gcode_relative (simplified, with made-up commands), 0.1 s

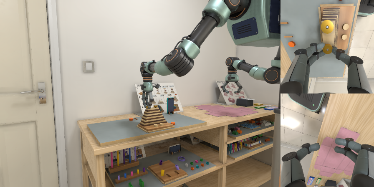R 422 -229 192, 0 0 -100, 87 50 0, 35, tips 0 -26 130, 12 26 131, -12 25 131. L 431 448 149, 0 0 -100, -100 -6 0, 16, tips 0 20 144, 12 -14 146, -12 -12 146. Base. Camera -496 835 326, 93 -34 -10, -34 -94 -2

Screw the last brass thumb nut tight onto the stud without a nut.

T1 G91 G1 X0.0 Y0.0 Z0.0 A0.0 B0.0 C0.0 S34.6
T2 G91 G1 X0.0 Y0.0 Z0.0 A0.0 B0.0 C0.0 S1.0
